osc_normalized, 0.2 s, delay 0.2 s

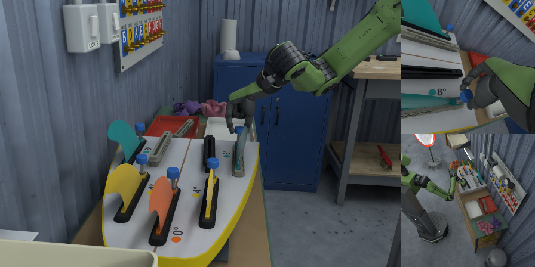R 419 -451 157, 0 -4 -100, 8 -100 4, 2, tips 0 35 124, 29 60 126, 6 44 70, -10 41 62. Base. Camera 1128 84 485, -67 -64 -36, -70 72 1

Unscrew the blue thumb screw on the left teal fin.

[0.000, 0.000, 0.000, 0.000, 0.000, 0.000, 0.69, 0.064, -0.040, 0.000, -0.067, 0.036, -0.001, 0.000, 0.000, 0.000, 0.000, 0.000, 0.000, 0.000, 0.000, 0.000]
